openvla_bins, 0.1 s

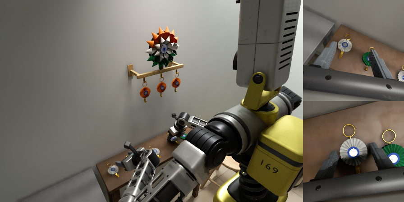R 144 239 1148, -19 66 73, 82 -29 49, 68. L -132 279 844, -61 23 76, 66 -38 65, 68. Camera 801, -1 -87 -50

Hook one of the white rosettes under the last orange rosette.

128 128 128 128 127 128 158 128 128 128 128 128 128 158
